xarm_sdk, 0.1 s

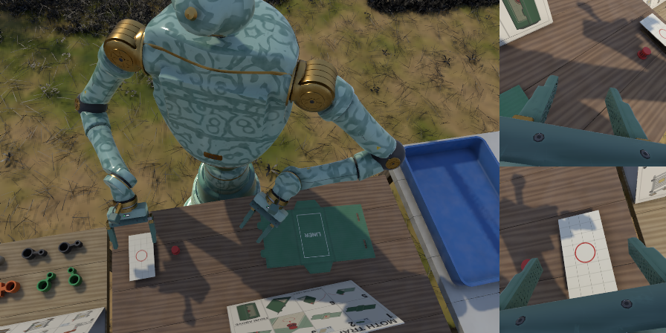R 419 -181 897, 59 26 -76, 41 -91 0, 107. L 303 168 913, 67 -38 -63, -45 -89 6, 60. Base. Camera 648 188 1972, -48 -7 -88, -23 97 5
right.set_servo_cartesian([419.5, -181.0, 896.9, 179.8, -40.4, 24.3])
right.set_gripper_position(827)
left.set_servo_cartesian([302.9, 167.7, 913.1, 174.5, -50.6, -22.7])
left.set_gripper_position(463)
base.move(0.0, 0.0, 0.0)

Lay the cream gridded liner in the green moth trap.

right.set_servo_cartesian([419.2, -181.2, 897.2, 179.9, -40.4, 24.2])
left.set_servo_cartesian([319.3, 115.8, 904.9, 176.7, -47.8, -29.5])
left.set_gripper_position(440)
base.move(0.3, 0.0, 0.0)
